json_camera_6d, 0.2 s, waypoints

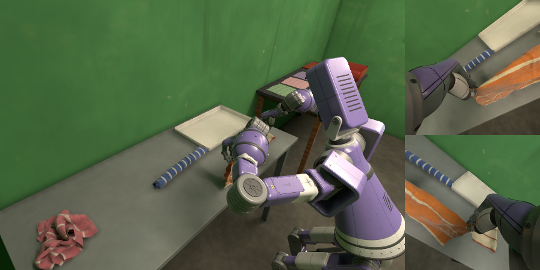R 332 -24 1258, -1 85 53, -76 -35 55, 0, tips 14 40 125, 21 51 126, 3 49 125, -13 47 122. L 130 99 1058, -1 85 53, 76 35 -55, 0, tips 14 -39 124, 22 -48 125, 3 -48 124, -13 -47 121. Base. Camera 1702, 5 -83 -56
{"right": {"position": [0.332, -0.024, 1.258], "rotation": [-0.652, 0.400, -0.644, -0.758, -0.351, 0.549], "gripper": 0.000, "thumb": [0.014, 0.040, 0.125], "index": [0.021, 0.051, 0.126], "middle": [0.003, 0.049, 0.125], "ring": [-0.013, 0.047, 0.122]}, "left": {"position": [0.130, 0.099, 1.058], "rotation": [0.652, -0.398, 0.646, 0.758, 0.350, -0.551], "gripper": 0.000, "thumb": [0.014, -0.039, 0.124], "index": [0.022, -0.048, 0.125], "middle": [0.003, -0.048, 0.124], "ring": [-0.013, -0.047, 0.121]}, "base": [0.000, 0.000, 0.000]}

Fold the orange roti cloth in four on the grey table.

{"right": {"position": [0.333, -0.025, 1.259], "rotation": [-0.651, 0.400, -0.644, -0.759, -0.353, 0.548], "gripper": 0.000, "thumb": [0.020, 0.075, 0.107], "index": [0.019, 0.029, 0.115], "middle": [0.005, 0.040, 0.120], "ring": [-0.013, 0.047, 0.122]}, "left": {"position": [0.130, 0.099, 1.058], "rotation": [0.652, -0.397, 0.646, 0.758, 0.349, -0.550], "gripper": 0.000, "thumb": [0.020, -0.072, 0.108], "index": [0.018, -0.028, 0.115], "middle": [0.005, -0.040, 0.121], "ring": [-0.013, -0.048, 0.121]}, "base": [0.000, 0.000, 0.000]}
